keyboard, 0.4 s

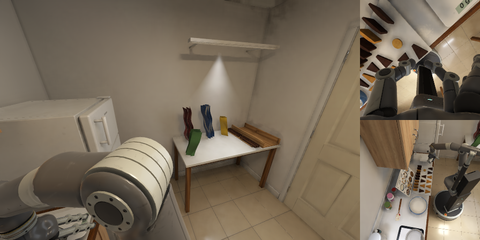R -433 567 204, 0 100 0, 51 0 86, 20, tips 0 -23 176, 30 125 157, 0 21 178, -30 125 157. Base. Head -46 21. Camera 735, 0 35 94, 100 0 0

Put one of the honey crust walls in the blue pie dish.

> a1 s1 x1 B 0 0 12.0
